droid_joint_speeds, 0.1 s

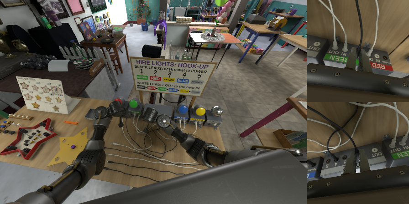R joints 21 5 -39 97 -14 -96 73, 528 -88 94, 39 -11 -92, 35 93 4, 10. L joints 30 -3 -11 78 -63 -84 55, 597 92 98, 33 -12 -94, 34 94 0, 10. Torso joints 934. Base. Camera 126 -16 768, 65 -14 -75, -21 -98 0

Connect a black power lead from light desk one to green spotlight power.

[0.12, -0.12, 0.05, -0.59, 0.00, 0.25, -0.11, 1.00, 0.17, 0.20, -0.65, -0.51, 0.68, 0.62, -0.17, 1.00, 0.000, 0.000, 0.000, 0.00]
